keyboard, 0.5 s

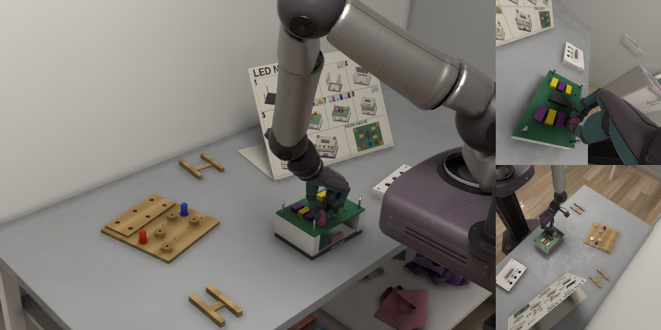R 190 791 1205, 0 100 0, 87 0 49, 8, tips 15 34 124, 24 56 125, 6 57 125, -10 43 56, -22 42 51. Base. Camera 891, 2 49 87, 100 -3 0

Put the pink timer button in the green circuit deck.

> f1 x8 thumb -1 -5 2 index 0 2 1 middle -1 2 2
